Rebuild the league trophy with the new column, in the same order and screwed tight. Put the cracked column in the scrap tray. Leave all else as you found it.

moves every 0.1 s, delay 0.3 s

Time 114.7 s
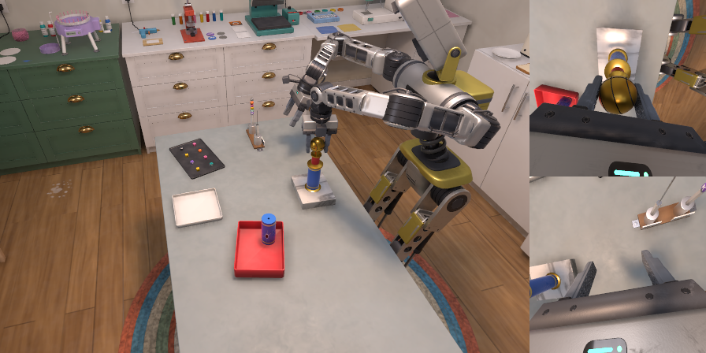C540 R529704579458590490478500598076e582655650 L549698520500600500600500494051e591627463

L500500500500556500500
L500500500500556500500
L500501500500555500500
L500501500500555500500
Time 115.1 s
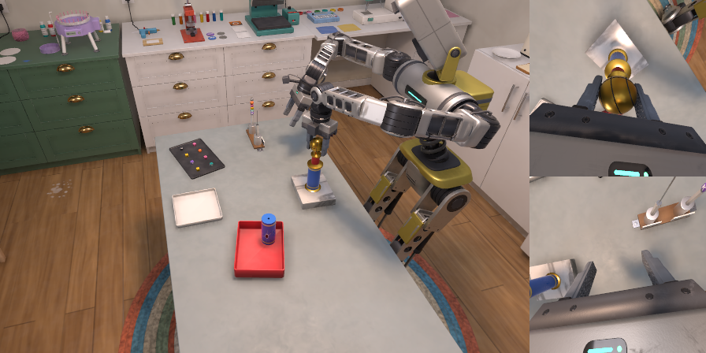C540 R529704579458590490478500598076e582655650 L549698520499600500556500417051e589633461

L500501500500556500500e499505499
L500501500499556500500
L500501499499556500500
L500501499500556500500
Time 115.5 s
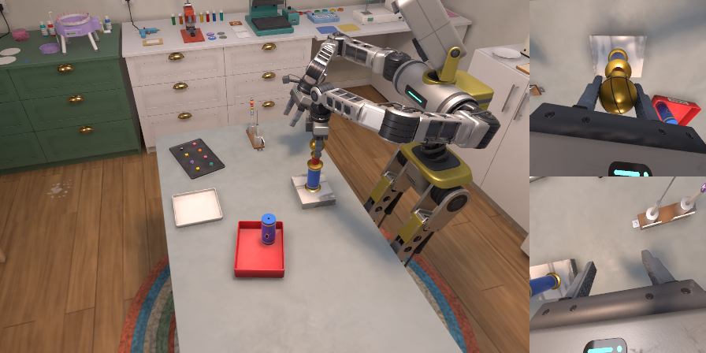C540 R529704579458590490478500598076e582655650 L549698520500600500477500403051e589636460

L500501499500555500500
L500501499499555500500
L500501499499556500500
L500501499500556500500
